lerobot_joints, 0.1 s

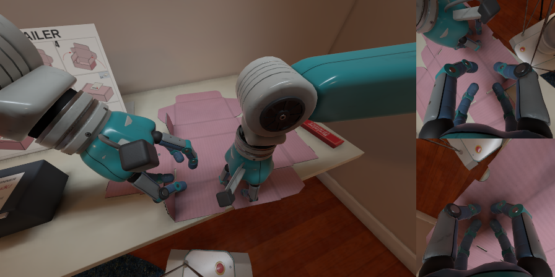R joints 56 25 -84 107 56 -84 81, 312 -89 15, 0 1 -100, 97 23 0, 24, tips 0 -19 123, 19 0 123, 0 19 123, -19 0 123. L joints 28 40 -57 135 -136 71 -86, 285 30 110, 13 -54 -83, -97 -23 0, 37, tips 0 25 123, 25 0 124, 0 -25 123, -25 0 123. Torso joints 513. Base. Head 2 46. Camera 166 -29 312, 69 5 -72, 4 -100 -3
{"right_j1.pos": 56.5, "right_j2.pos": 25.4, "right_j3.pos": -83.6, "right_j4.pos": 107.3, "right_j5.pos": 55.9, "right_j6.pos": -84.4, "right_j7.pos": 81.1, "right_grip.pos": 19, "right_thumb_x.pos": 0.0, "right_thumb_y.pos": -18.7, "right_thumb_z.pos": 122.9, "right_index_x.pos": 19.3, "right_index_y.pos": 0.0, "right_index_z.pos": 123.1, "right_middle_x.pos": 0.0, "right_middle_y.pos": 18.8, "right_middle_z.pos": 123.0, "right_ring_x.pos": -18.6, "right_ring_y.pos": 0.0, "right_ring_z.pos": 122.9, "left_j1.pos": 27.9, "left_j2.pos": 40.1, "left_j3.pos": -56.7, "left_j4.pos": 134.9, "left_j5.pos": -136.2, "left_j6.pos": 71.3, "left_j7.pos": -85.6, "left_grip.pos": 29, "left_thumb_x.pos": 0.0, "left_thumb_y.pos": 25.3, "left_thumb_z.pos": 123.5, "left_index_x.pos": 24.6, "left_index_y.pos": 0.0, "left_index_z.pos": 123.5, "left_middle_x.pos": 0.0, "left_middle_y.pos": -25.2, "left_middle_z.pos": 122.9, "left_ring_x.pos": -24.8, "left_ring_y.pos": 0.0, "left_ring_z.pos": 123.2, "t1.pos": 512.9, "forward.pos": 0.0, "left.pos": 0.0, "turn_left.pos": 0.0, "pan.pos": 2.2, "tilt.pos": 45.8}

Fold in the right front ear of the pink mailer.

{"right_j1.pos": 56.4, "right_j2.pos": 25.7, "right_j3.pos": -83.7, "right_j4.pos": 107.5, "right_j5.pos": 56.1, "right_j6.pos": -84.5, "right_j7.pos": 81.1, "right_grip.pos": 24, "right_thumb_x.pos": 0.0, "right_thumb_y.pos": -23.7, "right_thumb_z.pos": 123.9, "right_index_x.pos": 21.8, "right_index_y.pos": 0.0, "right_index_z.pos": 123.9, "right_middle_x.pos": 0.0, "right_middle_y.pos": 23.3, "right_middle_z.pos": 124.0, "right_ring_x.pos": -22.6, "right_ring_y.pos": 0.0, "right_ring_z.pos": 124.4, "left_j1.pos": 28.0, "left_j2.pos": 40.0, "left_j3.pos": -56.7, "left_j4.pos": 134.8, "left_j5.pos": -136.1, "left_j6.pos": 71.3, "left_j7.pos": -85.6, "left_grip.pos": 28, "left_thumb_x.pos": 0.0, "left_thumb_y.pos": 22.2, "left_thumb_z.pos": 123.5, "left_index_x.pos": 22.1, "left_index_y.pos": 0.0, "left_index_z.pos": 123.5, "left_middle_x.pos": 0.0, "left_middle_y.pos": -23.2, "left_middle_z.pos": 122.9, "left_ring_x.pos": -22.3, "left_ring_y.pos": 0.0, "left_ring_z.pos": 123.2, "t1.pos": 512.4, "forward.pos": 0.0, "left.pos": 0.0, "turn_left.pos": 0.0, "pan.pos": 2.2, "tilt.pos": 45.8}
